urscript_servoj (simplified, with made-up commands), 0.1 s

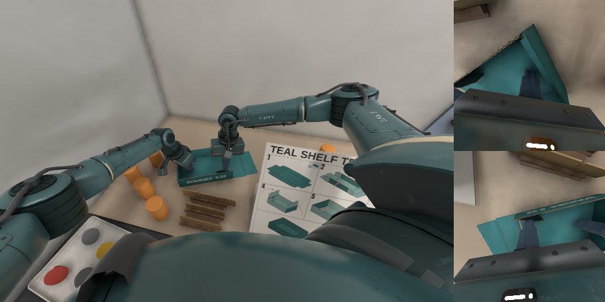R joints 76 48 -97 96 -94 71 -116, 448 -213 915, -6 12 -99, 27 96 10, 0. L joints 71 -9 -100 37 98 -59 -18, 534 -95 866, -1 -29 -96, 88 46 -15, 0. Torso joints 490. Base. Head -28 47. Camera 97 -36 1418, 61 -32 -73, -46 -89 0
right: servoj([1.3242, 0.8369, -1.6960, 1.6762, -1.6443, 1.2373, -2.0306])
right: rq_move(255)
left: servoj([1.2423, -0.1509, -1.7520, 0.6510, 1.7023, -1.0382, -0.3189])
left: rq_move(255)
set_torso([0.490])
set_base([0.000, 0.000, 0.0000])
set_head([-0.4813, 0.8189])

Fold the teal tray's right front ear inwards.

right: servoj([1.3568, 0.8503, -1.6746, 1.6447, -1.6276, 1.2626, -2.0781])
left: servoj([1.2167, -0.1732, -1.7533, 0.5963, 1.7042, -1.0331, -0.3498])
set_torso([0.489])
